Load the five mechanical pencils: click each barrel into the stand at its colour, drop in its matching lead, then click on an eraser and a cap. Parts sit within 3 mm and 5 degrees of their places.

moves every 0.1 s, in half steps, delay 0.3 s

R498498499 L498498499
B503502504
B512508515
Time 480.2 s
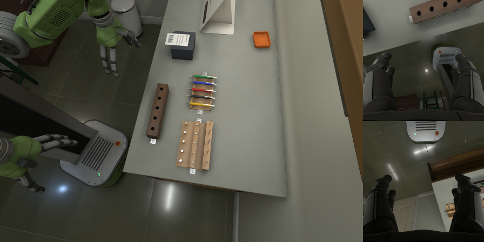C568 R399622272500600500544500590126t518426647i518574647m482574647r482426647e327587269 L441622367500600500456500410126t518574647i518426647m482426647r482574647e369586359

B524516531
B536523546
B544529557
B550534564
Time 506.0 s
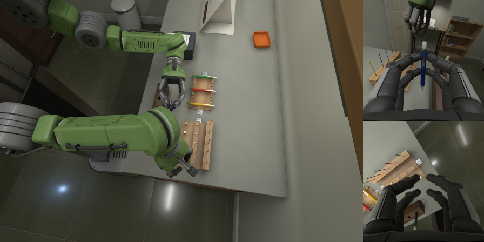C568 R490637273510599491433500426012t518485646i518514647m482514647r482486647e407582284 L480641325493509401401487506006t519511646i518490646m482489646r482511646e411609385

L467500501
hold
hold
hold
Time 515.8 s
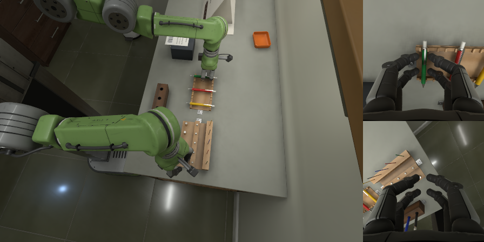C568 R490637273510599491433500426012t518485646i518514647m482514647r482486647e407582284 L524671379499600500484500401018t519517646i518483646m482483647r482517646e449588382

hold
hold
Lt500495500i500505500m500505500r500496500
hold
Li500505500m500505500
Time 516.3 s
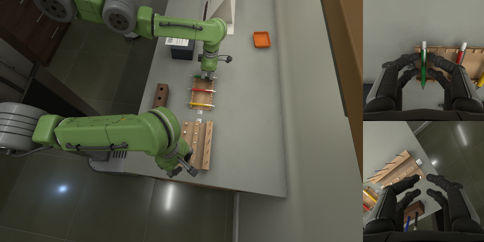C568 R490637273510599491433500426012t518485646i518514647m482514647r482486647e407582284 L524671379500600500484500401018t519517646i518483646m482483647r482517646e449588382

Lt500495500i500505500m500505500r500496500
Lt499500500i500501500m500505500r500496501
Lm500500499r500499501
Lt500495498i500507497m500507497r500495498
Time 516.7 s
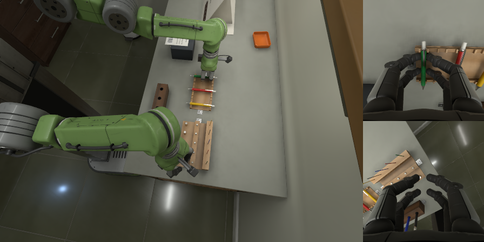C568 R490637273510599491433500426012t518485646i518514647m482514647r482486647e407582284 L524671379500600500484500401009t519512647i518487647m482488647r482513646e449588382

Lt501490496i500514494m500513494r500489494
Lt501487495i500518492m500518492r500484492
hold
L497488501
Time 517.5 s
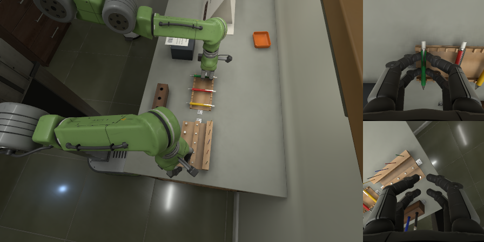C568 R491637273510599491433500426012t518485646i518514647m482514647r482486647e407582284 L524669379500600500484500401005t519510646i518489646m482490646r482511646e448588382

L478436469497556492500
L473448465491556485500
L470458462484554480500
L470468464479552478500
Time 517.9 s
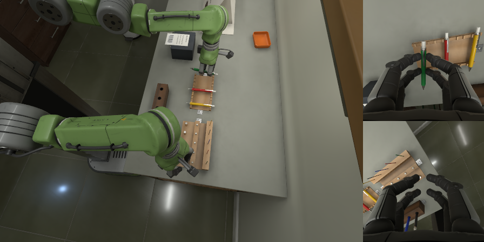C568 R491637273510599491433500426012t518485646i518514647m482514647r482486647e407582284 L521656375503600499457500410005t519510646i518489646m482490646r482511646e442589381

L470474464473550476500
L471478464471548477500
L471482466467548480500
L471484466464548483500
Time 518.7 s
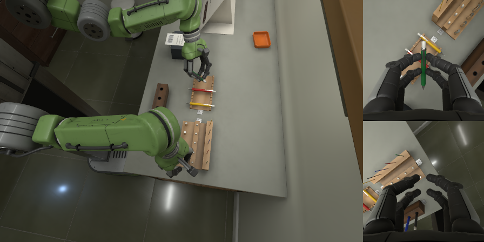C568 R490637273510599491433500426012t518485646i518514647m482514647r482486647e407583284 L510645359517587454408497460005t519510646i518489646m482490646r482511646e423598385

L465492464452542500500
Re502498501 L459494463448534500500e522508514
L451496460445522503500
L441498458441510506500
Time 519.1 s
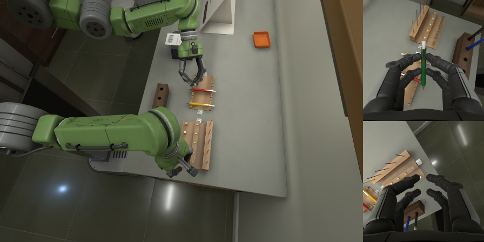C568 R490637273510599491433500426012t518485646i518514647m482514647r482486647e407583284 L503643350502568427401493490005t519510646i518489646m482490646r482511646e425598388

L433498457438504509500
L427500461440500510500
L421504465442498509500
L422504474453498509500
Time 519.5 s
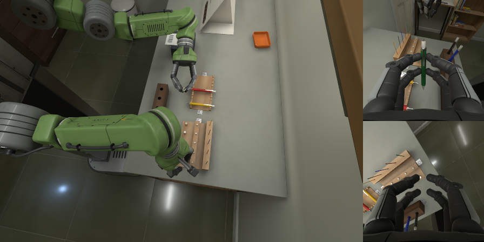C568 R491637273510599491433500426012t518485646i518514647m482514647r482486647e407582284 L492641342493534406401490504005t519510646i518489646m482490646r482511646e422602389

L426506485469500507500
L438502494483500504500
L449502498492502503500
L463500500
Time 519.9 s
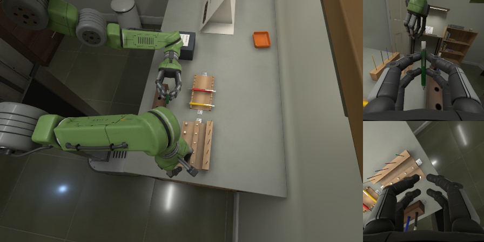C568 R490637273510599491433500426012t518485646i518514647m482514647r482486647e407582284 L477641336493503400401486506005t519510646i518489646m482490646r482511646e412608388

hold
hold
hold
hold
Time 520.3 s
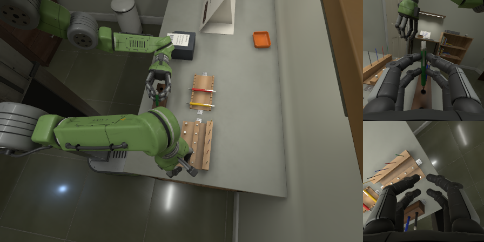C568 R490637273510599491433500426012t518485646i518514647m482514647r482486647e407582284 L470641336493500400401485507005t519510646i518489646m482490646r482511646e405609387

hold
hold
hold
L496512500501500498500
L493522501502500496500
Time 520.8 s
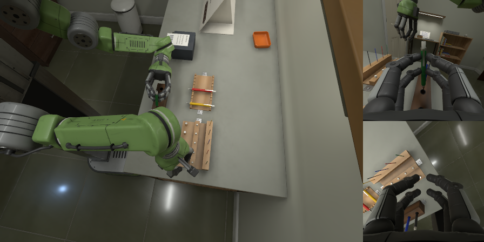C568 R490637273510599491433500426012t518485646i518514647m482514647r482486647e407582284 L470641336492500400401485508005t519510646i518489646m482490646r482511646e406609387

L491528501
L493524501
L494520500i500516493m500515493r500485493
L496514500
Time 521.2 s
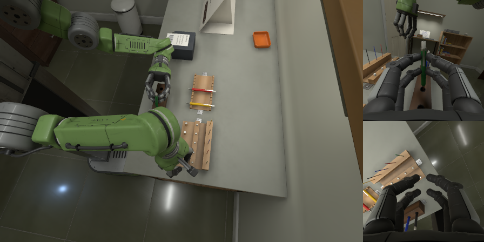C568 R490637273510599491433500426012t518485646i518514647m482514647r482486647e407582284 L469645336492500400401486508005t519510646i518489646m482490646r482511646e406609387

L496512500503500499500
L497508501
L500504500
L500502500499500497500
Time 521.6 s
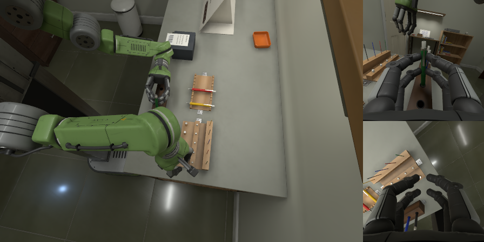C568 R490637273510599491433500426012t518485646i518514647m482514647r482486647e407582284 L468649336492501400401486508005t519510646i518489646m482489646r482511646e407610387

L496500500499500491500
L491500501499500487500
L487502501499500482500
L487502501498500480500
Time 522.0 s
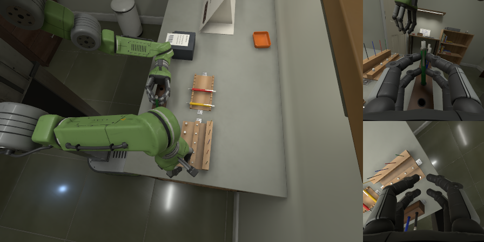C568 R490637273510599491433500426012t518485646i518514647m482514647r482486647e407582284 L468649336492501400401489508005t519510646i518489646m482490646r482511646e407611387

L491502501498500484500
hold
L496500500
hold
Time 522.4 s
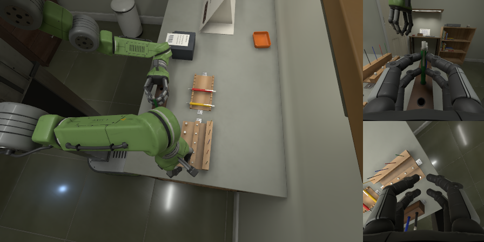C568 R490637273510599491433500426012t518485646i518514647m482514647r482486647e407582284 L466650336492501400400502508005t519510646i518489646m482490646r482511646e405611387

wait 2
Lt500494498i500509497m500508497r500493497
Lt500501500i500501500m500501500r500499500
Li500499500m500499500r500501500
Lt500501500i500499500m500499500r500501500
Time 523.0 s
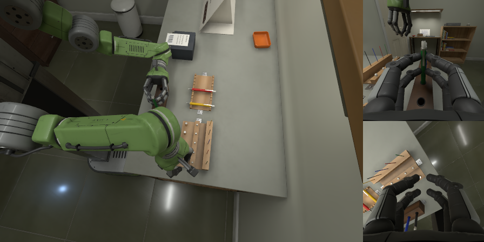C568 R490637273510599491433500426012t518485646i518514647m482514647r482486647e407582284 L466650336492501400400502508008t519512647i518488647m482488647r482512646e405611387

Lt500502499i500498499m500498499r500502499
Lt500503500i500497500m500498500r500503500
Lt500504500i500496500m500496500r500504500
Li500497500r500502500
Lr500501501
Lr500501501
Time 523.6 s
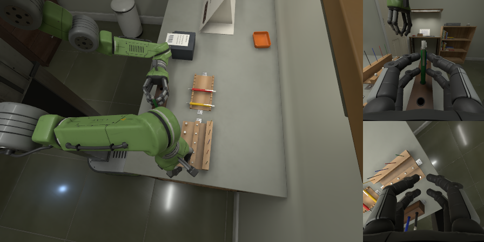C568 R490637273510599491433500426012t518485646i518514647m482514647r482486647e407582284 L466650336492501400400502508014t519515647i518485647m482486647r482515646e405611387

L498482499
L498452499
L498426499
L497418501
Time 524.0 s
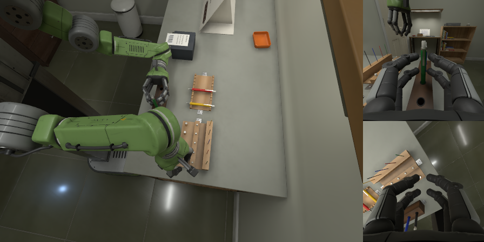C568 R490637273510599491433500426012t518485646i518514647m482514647r482486647e407582284 L466649336492501400400502508018t519516647i518483647m482483647r482516647e404611387

L500428500
L504448500
L512468498
L520484498
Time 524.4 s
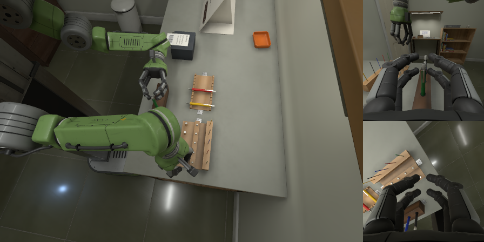C568 R490637273510599491433500426012t518485646i518514647m482514647r482486647e407582284 L466634336493502400400502507018t519516647i518483647m482483647r482516647e399608386

L520494498
L512500498
L502504501
L497510501
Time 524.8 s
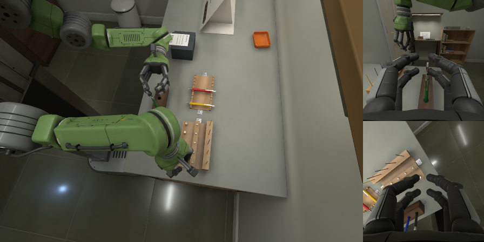C568 R491637273510599491433500426012t518485646i518514647m482514647r482486647e407582284 L470630336492501400400502508018t519516647i518483647m482483647r482516647e402607386

L497514501
L498518499
L498520499
L498522499r500501500
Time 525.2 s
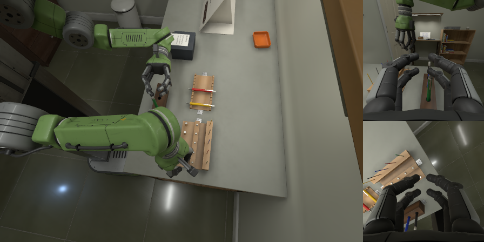C568 R490637273510599491433500426012t518485646i518514647m482514647r482486647e407582284 L471632336492500400400502508018t519516647i518483647m482483647r482516647e403607387

L494526498
L494530498
L494530498r500503501
L494530498
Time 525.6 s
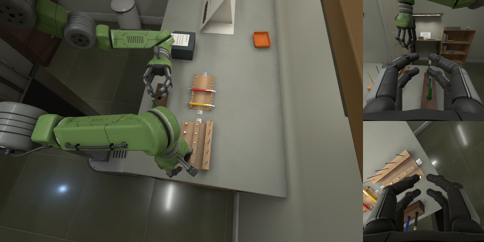C568 R490637273511599491433500426012t518485646i518514647m482514647r482486647e407582284 L471634336492500400400502508018t519516647i518483647m482483647r482515646e404608387

L493526497r500504502
hold
Lr500504502
hold
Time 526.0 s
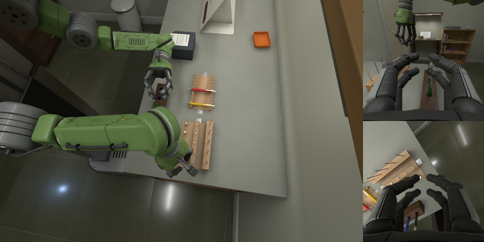C568 R490637273510599491433500426012t518485646i518514647m482514647r482486647e407582284 L471637336493499400400502507018t519516647i518483647m482483647r482516646e406609387

hold
L493500497r500506501
L497486497
L529482493508500497500
L560486490516500498500
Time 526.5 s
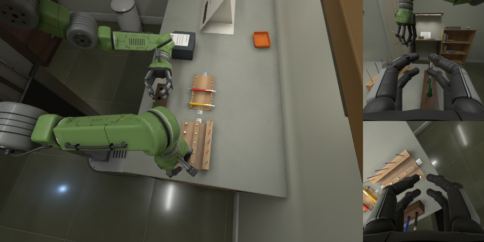C568 R490637273511599491433500426012t518485646i518514647m482514647r482486647e407582284 L471637336492500400400501508018t519516647i518483647m482483647r482515646e405609387

L575494492534500497500r500498500
L572496498549500497500
L566498502556498495500r500497499
L560502501559496494500
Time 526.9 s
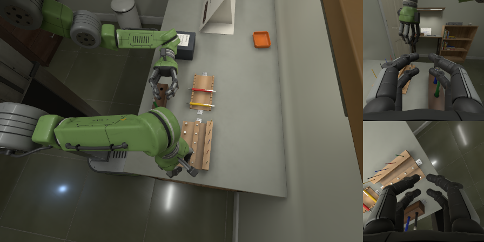C568 R490637273510599491433500426012t518485646i518514647m482514647r482486647e407582284 L481636334492512401400501509018t519516647i518483647m482483647r482520647e412606387

L551504502558494496500
L547506502557488498500
L542508504552476500500
L535510504548466500500
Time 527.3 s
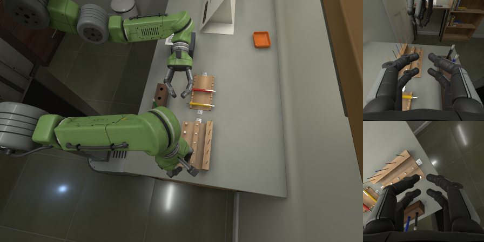C568 R490637273510599491433500426012t518485646i518514647m482514647r482486647e407582284 L494637335494549413400501508018t519516647i518483647m482483647r482517646e421601386

L531512504544460503500
L529512503542458504500
L526514504538456507500
L524518504537456511500
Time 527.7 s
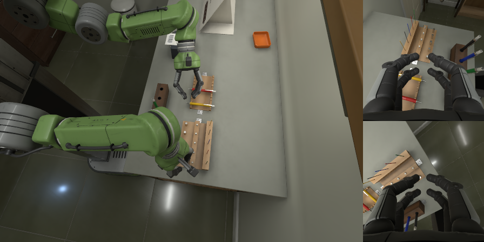C568 R490637273510599491433500426012t518485646i518514647m482514647r482486647e407582284 L503640336508576435401500487018t519516647i518483647m482483647r482517646e421599382

L524522504536454513500
L524524504534454516500
L520526504532454517500
L518526503529452519500
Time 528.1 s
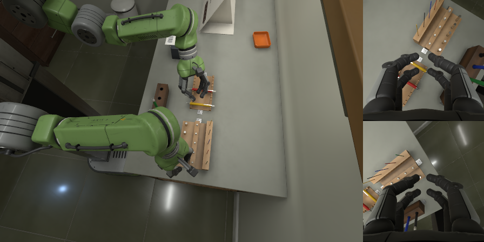C568 R490637273510599491433500426012t518485646i518514647m482514647r482486647e407582284 L509644338518591462410500457018t519516647i518483647m482483647r482517646e422597377

L518530503526452522500
L517532505523452523500
L516534504520450524500
L514538504515450521500
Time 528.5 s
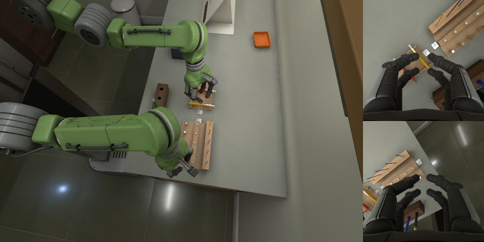C568 R490637273510599491433500426012t518485646i518514647m482514647r482486647e407582284 L513650339513598487429500430018t519516647i518483647m482483647r482517646e432591371

L511540505508450512500
L506544507503450503500
L502544505500454500500
L500540504501462498500
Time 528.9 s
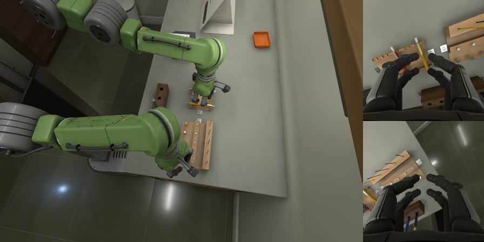C568 R491638273510599491433500426012t518485646i518514647m482514647r482486647e407582284 L517659340500600500458500409018t519516647i518483647m482483647r482517646e444584365

L499534502501476498500
L497530501
L497524501
L497518501
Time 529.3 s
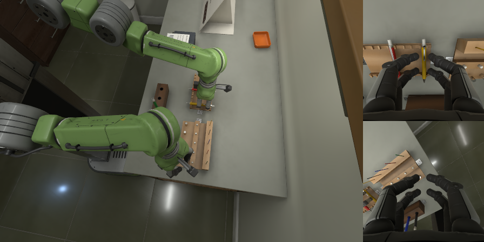C568 R490637273511599491433500426012t518485646i518514647m482514647r482486647e407582284 L517667341500600501483501401018t519516647i518483647m482483647r482517646e446585364

L498510499
R497498501
hold
hold
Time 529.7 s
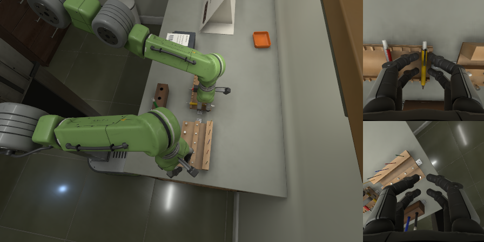C568 R491637273510599491433500426012t518485646i518514647m482514647r482486647e407582284 L517672341500600501484501401018t519516647i518483647m482483647r482517646e447586364

hold
Lt500495500i500505500m500506500r500496500
L497496501
Lt500495500i500505500m500506500r500496500
Lt500495500i500505500m500506500r500495500
Lt500499499i500503499m500501499
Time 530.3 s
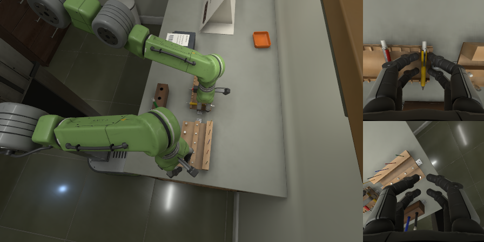C568 R491637273510599491433500426012t518485646i518514647m482514647r482486647e407582284 L517672341500600500484500401013t519514647i518485647m482485647r482516646e447586364

Lt500500499i500501499r500495500
Lt500494498i500508497m500509497r500495498
Lt500489496i500513495m500515494r500489495
Lt500486494i500518492m500521491r500484492
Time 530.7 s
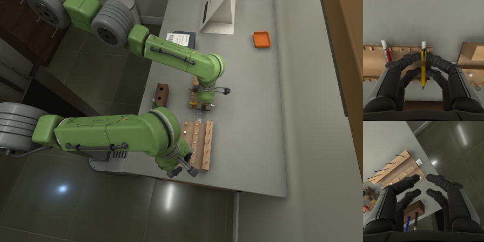C568 R490637273510599491433500426012t518485646i518514647m482514647r482486647e407582284 L517671341500600500484500401009t519512647i518488647m482488648r482512647e447586364

Lm500519491
hold
L498498499
hold
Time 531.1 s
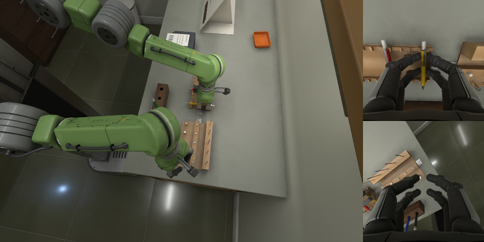C568 R491637273510599491433500426012t518485646i518514647m482514647r482486647e407582284 L517671341500600501484500401006t519510647i518489646m482489647r482511646e447586364

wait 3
L497488501
L497468501
L496452500500510500500e492494503
L495442502500530500500e490496504
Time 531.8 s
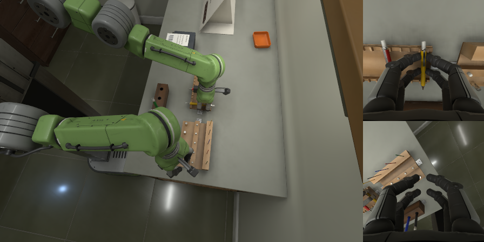C568 R491637273510599491433500426012t518485646i518514647m482514647r482486647e407582284 L517671341500600500484500401006t519510646i518489646m482489647r482511646e447586364

L490442502499546497500e482504508
L488444504495552491500
L483452504491552485500
L482458506485550479500
